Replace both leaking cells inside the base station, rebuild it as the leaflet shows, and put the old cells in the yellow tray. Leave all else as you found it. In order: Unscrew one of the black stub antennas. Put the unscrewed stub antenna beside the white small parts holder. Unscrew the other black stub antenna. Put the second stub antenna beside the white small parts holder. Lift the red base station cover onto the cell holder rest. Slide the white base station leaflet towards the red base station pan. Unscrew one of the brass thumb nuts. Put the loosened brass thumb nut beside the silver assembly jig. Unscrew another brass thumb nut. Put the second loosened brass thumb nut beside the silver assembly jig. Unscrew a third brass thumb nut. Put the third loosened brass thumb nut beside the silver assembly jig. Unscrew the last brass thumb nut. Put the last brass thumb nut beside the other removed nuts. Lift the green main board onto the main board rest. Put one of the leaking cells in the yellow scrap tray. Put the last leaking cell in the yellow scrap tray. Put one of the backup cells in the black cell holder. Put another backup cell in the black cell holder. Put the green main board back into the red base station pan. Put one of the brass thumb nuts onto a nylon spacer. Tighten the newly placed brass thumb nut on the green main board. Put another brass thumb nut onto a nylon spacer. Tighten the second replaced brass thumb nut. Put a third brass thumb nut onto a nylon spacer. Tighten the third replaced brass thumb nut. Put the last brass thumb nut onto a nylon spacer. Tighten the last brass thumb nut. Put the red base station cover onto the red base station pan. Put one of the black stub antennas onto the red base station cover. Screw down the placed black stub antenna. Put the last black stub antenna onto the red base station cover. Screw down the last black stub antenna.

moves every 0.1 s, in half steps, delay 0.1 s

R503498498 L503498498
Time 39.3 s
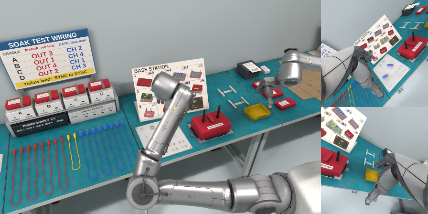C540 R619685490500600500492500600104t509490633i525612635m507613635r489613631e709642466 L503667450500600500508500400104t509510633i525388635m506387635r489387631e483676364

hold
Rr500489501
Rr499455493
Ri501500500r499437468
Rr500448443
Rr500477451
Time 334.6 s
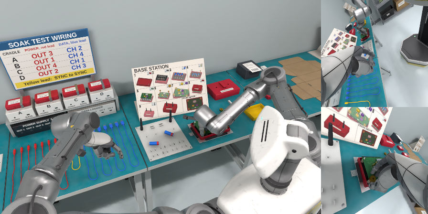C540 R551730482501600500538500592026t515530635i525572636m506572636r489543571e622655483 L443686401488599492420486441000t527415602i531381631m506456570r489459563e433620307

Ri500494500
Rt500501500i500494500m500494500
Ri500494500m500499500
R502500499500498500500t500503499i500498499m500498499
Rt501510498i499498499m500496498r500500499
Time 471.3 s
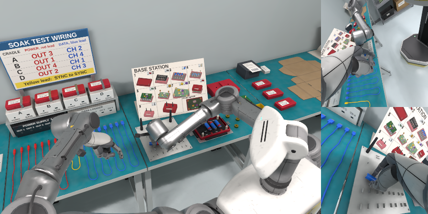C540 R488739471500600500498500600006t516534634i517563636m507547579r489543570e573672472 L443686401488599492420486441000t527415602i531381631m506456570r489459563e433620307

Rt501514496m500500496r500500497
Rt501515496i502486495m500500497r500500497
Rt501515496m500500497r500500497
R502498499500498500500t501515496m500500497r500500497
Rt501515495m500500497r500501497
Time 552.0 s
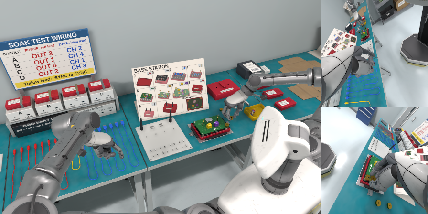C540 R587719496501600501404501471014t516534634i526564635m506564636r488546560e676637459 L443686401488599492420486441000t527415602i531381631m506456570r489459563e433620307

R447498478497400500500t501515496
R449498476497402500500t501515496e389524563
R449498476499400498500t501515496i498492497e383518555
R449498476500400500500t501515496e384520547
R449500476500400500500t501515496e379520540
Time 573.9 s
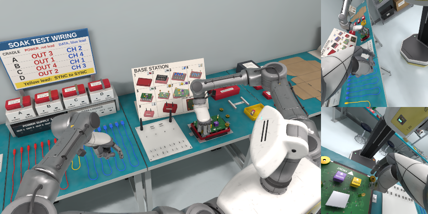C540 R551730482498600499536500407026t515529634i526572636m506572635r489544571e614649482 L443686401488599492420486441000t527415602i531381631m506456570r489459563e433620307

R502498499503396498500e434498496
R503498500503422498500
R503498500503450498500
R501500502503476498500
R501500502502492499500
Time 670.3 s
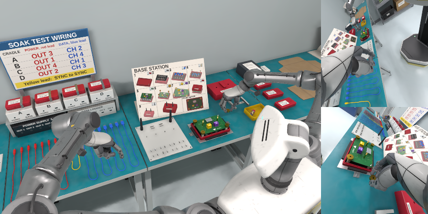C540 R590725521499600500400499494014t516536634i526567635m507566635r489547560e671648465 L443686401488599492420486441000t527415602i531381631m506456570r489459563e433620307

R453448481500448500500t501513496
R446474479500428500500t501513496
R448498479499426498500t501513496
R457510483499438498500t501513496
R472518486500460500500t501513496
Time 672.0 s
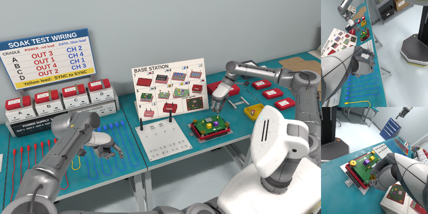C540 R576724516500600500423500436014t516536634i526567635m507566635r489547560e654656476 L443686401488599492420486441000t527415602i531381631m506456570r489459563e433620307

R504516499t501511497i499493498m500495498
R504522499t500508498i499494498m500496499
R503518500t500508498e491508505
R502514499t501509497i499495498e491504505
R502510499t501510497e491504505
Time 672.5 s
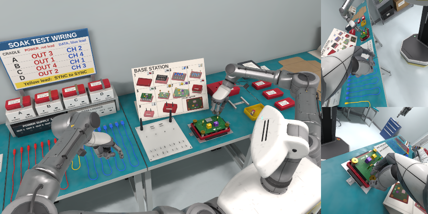C540 R577728516500600499423500436015t516535634i526567635m507566635r489547560e653657476 L443686401488599492420486441000t527415602i531381631m506456570r489459563e433620307

R503510498
R500510497
hold
R502500499
R502500499t501511497i499494498m499495498
Rt501511497
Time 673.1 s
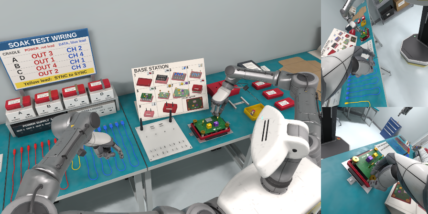C540 R577730516500600500423500436014t516536634i526567635m506566635r489547560e653658476 L443686401488599492420486441000t527415602i531381631m506456570r489459563e433620307

R502500499500502500500t501513496i499493498m500494497
R502500499500510500500t501513496
R502500499500522500500t501513496m500494498
R502500499500542500500t501512496m500495498
R502500499500560500500t501513496m500494498
R502500499503580500500t501513496e550468474
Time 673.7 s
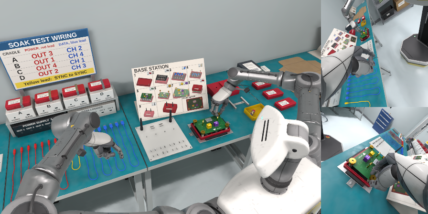C540 R577731516501600499408500460014t516536634i526567635m507566635r489547560e659656473 L443686401488599492420486441000t527415602i531381631m506456570r489459563e433620307

R503500500503592500500t501513496
R503500500501590502500t501513496e536450472
R502500499501578502500t501513497i498492498
R502500499501568502500t501513497m499494498
R502500499501564502500t501513496
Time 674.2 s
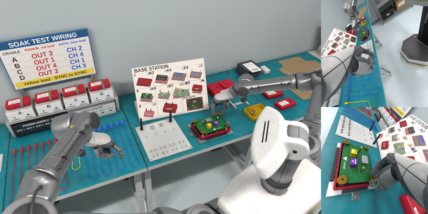C540 R577731516501600499405501532014t516536634i526567635m507565635r489547560e669645466 L443686401488599492420486441000t527415602i531381631m506456570r489459563e433620307

R503500498501566502500t501513496
R500502497503566500500t501513496
R502502499503576500500t501513496
R502500499503590500500t501513496e482530516
R502500499503600500500t501513496
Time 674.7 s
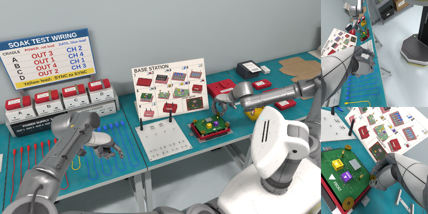C540 R577730516500600499445501583014t516536634i526567635m506565635r489547560e671651466 L443686401488599492420486441000t527415602i531381631m506456570r489459563e433620307

R500500500503602500500t501513496
R501500502502602499500t501513496m500495498e433530541
R501500502502604499500t501514496
R503500500500604497500t501514496e409522543
R503500500500604497500t501514496
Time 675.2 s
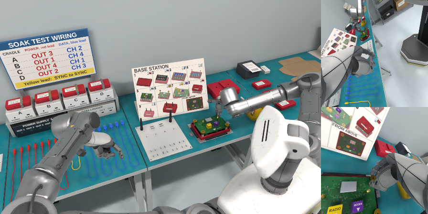C540 R576731516498600500524500597014t516535634i526566635m506565635r489547560e659657473 L443686401488599492420486441000t527415602i531381631m506456570r489459563e433620307

R503500500499604496500t501514496i499494498
R503500500499604496500t501515496e410520527
R503500500499592496500t501515496m500497499e418492521
R502500499499574496500t501515495e430470514
R504498499500548497500t501515495
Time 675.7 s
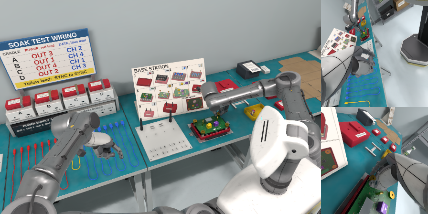C540 R576731516499600500592501539014t516535635i526566635m506564635r489547560e635658481 L443686401488599492420486441000t527415602i531381631m506456570r489459563e433620307

R504498499500522497500t501515495
Rt501514496m500496498
Rt501515496
R502498499500500500500t501514496
Rt501515496
Rt501515496
Rt501515496
Rt501515496
Rt501514496
Rt501514495
Rt501514495
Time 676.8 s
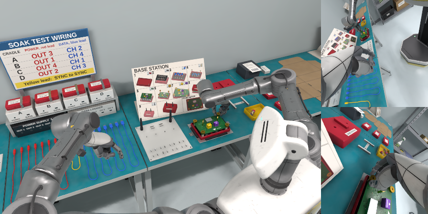C540 R576731516500600501595500530014t516535634i526566635m507565635r489547560e633657482 L443686401488599492420486441000t527415602i531381631m506456570r489459563e433620307

Rt501514496
Rt501510498i499496499m500497499
R504500499t500502500i500499500m500499500
R506500501499496498500t500499500i500501500m500501500e493490501
R504500499499490498500e494480499
R503498500500474500500i500502500m500502500
R503498500501436502500t500500499m500502500e537486492
R504498499500402500500t500497499i500504500m500504500
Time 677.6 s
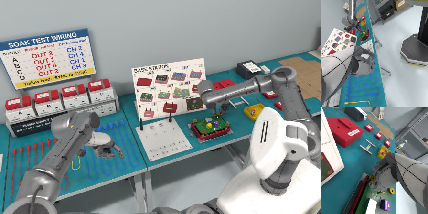C540 R576731516500600500590499544019t515532635i526568635m507566635r489547560e636653481 L443686401488599492420486441000t527415602i531381631m506456570r489459563e433621307

R503498498498388501500t500497499i500503500m500504500
R503500498500384503500
R502498499500384503500t500499500r500499502
R503498498501384502500m500501500r500498505
R503498498500384503500r500499506
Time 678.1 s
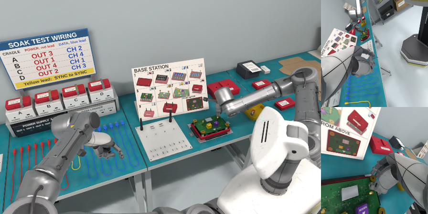C540 R576731516501600499512500599026t515529634i526571635m507571635r489546561e659651473 L443686401488599492420486441000t527415602i531381631m506456570r489459563e433620307

R503498498500386503500t500501500r500499506e571478458
R502498499501390504500r500499505
R502496499499396506500r500498504
R502496499498412504500r500499503
R501494502500430503500
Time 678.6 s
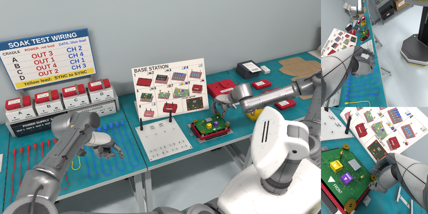C540 R577731516501600499424501565025t515530634i526571635m507571635r489544570e670644465 L443686401488599492420486441000t527415602i531381631m506456570r489459563e433620307

R498496501500442503500e472462509
R501496502501444502500
R500496500500440500500e479512516
R499496498500436500500e489550519
R499498496497434500500e486562521
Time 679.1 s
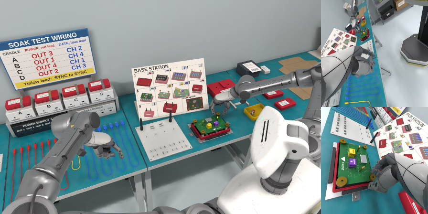C540 R577731516500600500401500516025t515530634i526571635m507571635r489544571e665643468 L443686401488599492420486441000t527415602i531381631m506456570r489459563e433620307

R500498497497424500500
R500498497497404500500
R499496496497406500500
R498494494497430500500
R499494496499460498500
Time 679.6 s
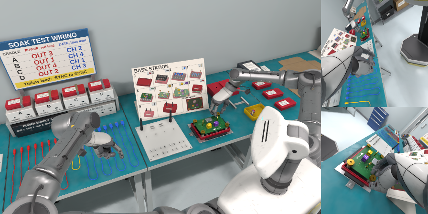C540 R576731516499600500413499451025t515530634i526571635m507571635r489544571e657654474 L443686401488599492420486441000t527415602i531381631m506456570r489459563e433620307

R502496496500482497500
hold
hold
hold
hold
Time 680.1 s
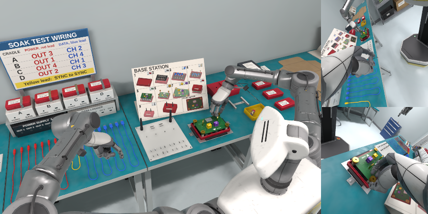C540 R576730516500600500423500436025t515530634i526571635m507571635r489544571e653656476 L443686401488599492420486441000t527415602i531381631m506456570r489459563e433620307

Ri500499500m500499500
R502500499500502500500t501504500i500495500m500495500
hold
Ri500495500m500495500
Rt500498500i500495500m500495500
Ri500495500m501500500
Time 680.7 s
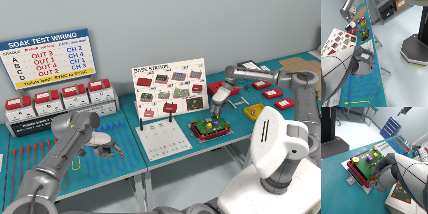C540 R576730516500600500422500437017t516533634i526566635m507567636r489544571e653656476 L443686401488599492420486441000t527415602i531381631m506456570r489459563e433620307

R500498497500502500500i500497500m500501499
R502498499500504500500t500505499i499498499m500497498
R502498499500512500500t501510498i499496498m499494498r500500497
R502498499500524500500t500507499i499498499m500496499
R502498499500546500500t500506499i499497499m500496499r500500497
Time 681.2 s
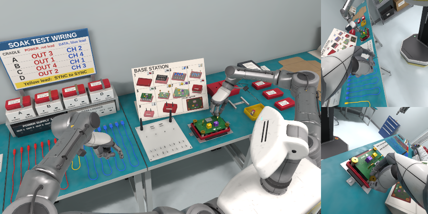C540 R576730516500600499419500442015t516533634i526563635m507565635r489544569e655655475 L443686401488599492420486441000t527415602i531381631m506456570r489459563e433620307

R502498499500564500500t500507498i499496498m500495498r500500497
R503498498503580500500t500509498i499495498r500500497e551464471
R504500499503590500500t500511497i499494498m500493498r500500497
R503498498501586502500t500511497i498493498r500501497e536454472
R502498499501574502500t500510497i498492497m499493497r500501497
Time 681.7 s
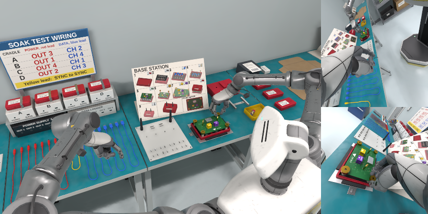C540 R576730516501600500400501503014t516535634i526564635m507565635r489544565e666646468 L443686401488599492420486441000t527415602i531381631m506456570r489459563e433620307

R502498499501566502500t500510497r500501497
R502498496501562502500t500510497e514494489
R502498496502562503500t500511497i498493498r500501498
R502498496502564503500t500510497i498492498
R502498496501572502500t500511497r499501499
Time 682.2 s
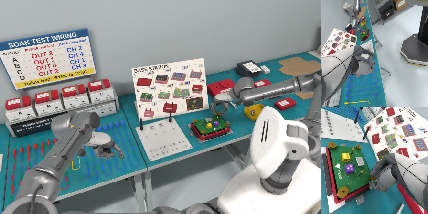C540 R576730516500600499418501558013t516535634i526564635m506564635r489546561e671646465 L443686401488599492420486441000t527415602i531381631m506456570r489459563e433620307

R500498497502586499500t499510497
R499498498502598499500t499510497e464528528
R500498500503604500500t499510497
R500498500503604500500t499510497
R500498497502602499500t499511497e417520544
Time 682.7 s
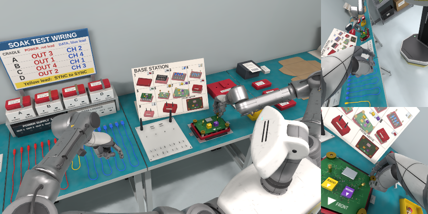C540 R576730516499600500486500599013t516534634i526564635m506564635r488546560e662653471 L443686401488599492420486441000t527415602i531381631m506456570r489459563e433620307

R500498497500602497500t499512497
R500498497499602496500t499511497
R500498497499604496500t499512497m501495498e407518534
R500498497500604497500t499512496
R500498497500592497500t499512496e415504521
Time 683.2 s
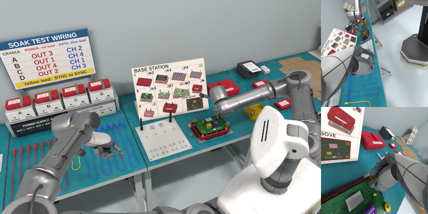C540 R576731516498600500564501577014t516534634i526563635m506564635r488546560e646657479 L443686401488599492420486441000t527415602i531381631m506456570r489459563e433620307

R500498497499576496500t498512497i499494498e430486514
R500496497498552497500t498512497e446480509
R500496497499524498500t498512497
Rt498511496
Rt498507498i499496499m500496499
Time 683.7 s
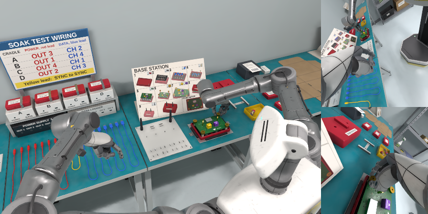C540 R576730516500600500595500530014t516534634i526564635m507564635r488546560e632654482 L443686401488599492420486441000t527415602i531381631m506456570r489459563e433620307

Rt498507498i499496498
Rt499504499i499498499m500498499
R500498500t500501500i500499500m500500499e490488500
R500498500500496500500t500499500i500500501e490486500
R502498499500488500500i500501500m500501500e494484499
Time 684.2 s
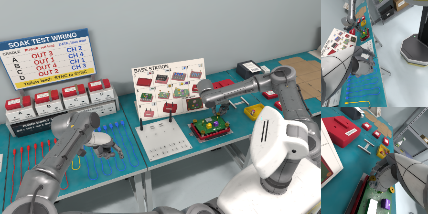C540 R576730516500600500595500531016t516533634i527565636m507566635r488546560e631653482 L443686401488599492420486441000t527415602i531381631m506456570r489459563e433620307

R502498499500462500500t500499500
R502498499500424500500t500499500i500501499m500501500
R503500498500396500500t499496500i500504500m500504500
R503498498501386502500
R503498498501384502500t500498500m500503500r500499501
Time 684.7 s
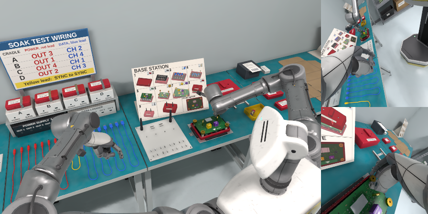C540 R576730516501600500554500584024t515529634i526569636m507570635r488546560e645650478 L443686401488599492420486441000t527415602i531381631m506456570r489459563e433620307

R503498498500384503500i499503500m500502500r500498505
R504500499500386503500t500501500r501499506e593486456
R504498499500386503500r501499506
R503498498500386503500r500499506
R503498498500390503500r500499505
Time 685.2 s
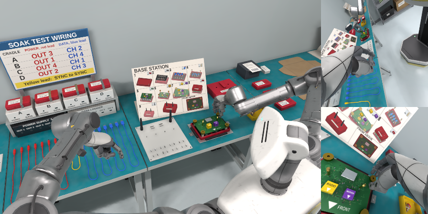C540 R576731516502600500455501590026t515529634i525572636m507572635r489544568e666647468 L443686401488599492420486441000t527415602i531381631m506456570r489459563e433621307

R503498500498402504500e519468482
R501494502499422506500
R501494502501438504500
R503498500500446503500
R501496502500448500500
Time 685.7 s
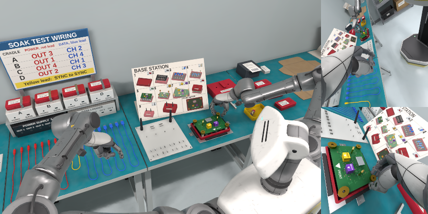C540 R577731516500600500408500540026t515529634i525572636m507572635r489544571e666638466 L443686401488599492420486441000t527415602i531381631m506456570r489459563e433620307

R500496500500444500500e479514516
R498496497499440498500e491548517
R499498496499436498500e490564520
R500498497499426498500
R502498496497408500500
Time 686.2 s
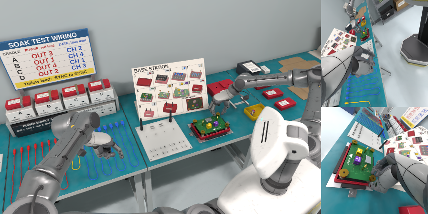C540 R576730516500600501400500493026t515529634i525572636m507572635r489544571e664644469 L443686401488599492420486441000t527415602i531381631m506456570r489459563e433621307

R500498497497404500500
R499498498497426500500
R500500497497458500500
R502498496499482498500
hold
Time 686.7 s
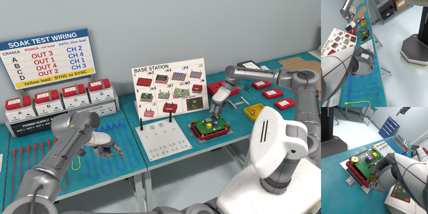C540 R576730516499600500423499437026t515529634i525572636m507572635r489544571e652655476 L443686401488599492420486441000t527415602i531381631m506456570r489459563e433621307

hold
hold
hold
hold
R503498500
hold
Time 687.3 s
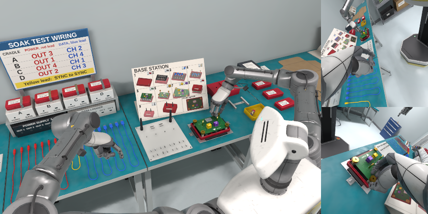C540 R576730516500600500423499436026t515529634i525572636m507572635r489544571e652655476 L443686401488599492420486441000t527415602i531381631m506456570r489459563e433621307

R502500499
hold
hold
R502496496t500501500i500498500m500499500
Rt501504500i500494500m500495500
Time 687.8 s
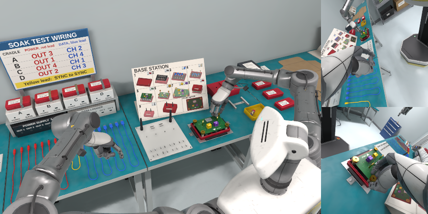C540 R576731516500600500423500436026t515529634i525572636m507572635r489544571e652655476 L443686401488599492420486441000t527415602i531381631m506456570r489459563e433621307

R500496497500502500500
Rt501504500i500494500m500495500
Rt500499500i500494500m500495500
Ri500498500m500499500
Rt500506499i499497499m500498499
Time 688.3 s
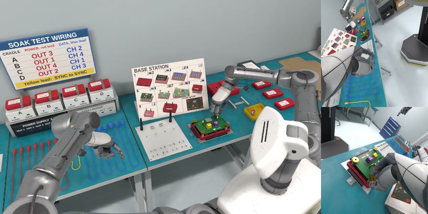C540 R576730516500600500422499437018t515531634i526564636m507566636r489544571e652655476 L443686401488599492420486441000t527415602i531381631m506456570r489459563e433620307

R503500500500504500500t501513497i499495498m499496498r500500497
R502500499500512500500t501516496i499493497m499494497
R502498499500526500500t501513496r500500497
R502498499500546500500t501512497i499492498m500493498r500500497
R502498499500564500500t501510497i499494498r500500497e543472477
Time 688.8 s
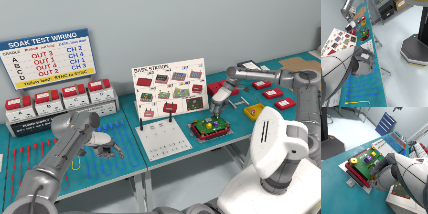C540 R576730516500600499412500453014t516535634i526564636m507566635r489544567e657653474 L443686401488599492420486441000t527415602i531381631m506456570r489459563e433621307

R503498498502580499500t501511497i498493498m500492497r500500497
R504498499502590499500t501513496i498492497m500491496r500501497
R502498499501584502500t501513496r500501497e530454474
R502498499502570503500t501513496r500501497
R503498500502562503500t501513496r500501498
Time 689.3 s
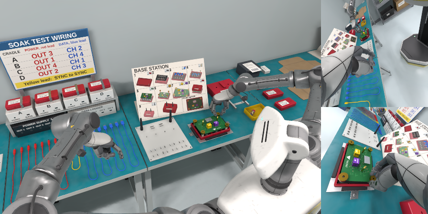C540 R576730516501600499401501516014t516534634i526564635m508566635r489545563e665645468 L443686401488599492420486441000t527415602i531381631m506456570r489459563e433620307

R503498498501560502500t501513497
R503498498501562502500t501513497r500502499
R503498498501564502500t501513496e515524496
R503498498503570500500t501513496
R503498498503584500500t501513496
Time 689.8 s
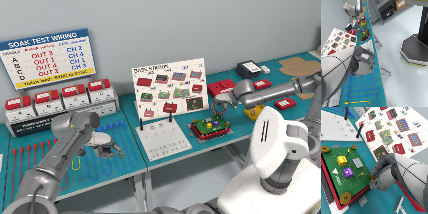C540 R576730516500600499429501570014t516535634i526564636m508567636r489547560e670646465 L443686401488599492420486441000t527415602i531381631m506456570r489459563e433620307

R502498499503596500500t501512496e468526524
R502498499500602500500t501512496
R502498499502602499500t501512496
R503498498502602499500t501513496
R503498498500604497500t501513496e409514543
